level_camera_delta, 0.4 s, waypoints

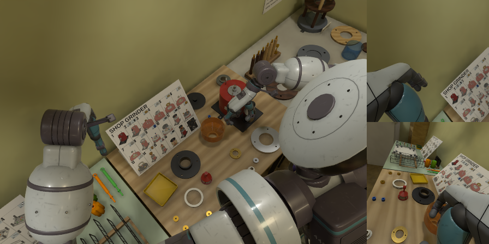R 170 1032 636, 6 97 -24, -97 0 -25, 35, tips 23 19 141, 23 96 143, 9 54 93. L -342 699 411, 0 100 0, 45 0 -89, 119, tips 21 14 152, 30 -130 154, 6 -130 154. Base. Camera 1208, -7 85 53, 100 9 0

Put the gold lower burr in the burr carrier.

R504625436495504498501t499499500i499501499m500500500 L500500500 B500500500
